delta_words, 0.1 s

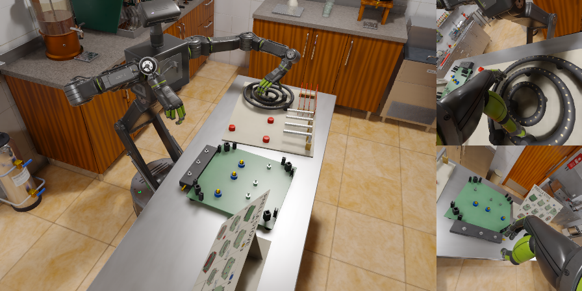R -148 781 1061, 0 100 0, 75 0 -66, 28, tips 16 25 124, 24 69 125, 7 69 125, -10 41 66, -22 39 60. L 311 968 1594, 0 100 -2, 93 0 38, 96, tips 15 23 118, 21 -116 118, 4 -117 120, -13 -117 116, -28 -113 95. Base. Camera 1948, 2 65 76, 100 -3 0

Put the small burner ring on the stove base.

R right 0 tipaway 0 close 1t500500500i500500500m500501500r500500500l500500500 L right 5 down 10 away 23 tipaway 1 cw 3t500500500i500500500m500500500r500500500 B500500500
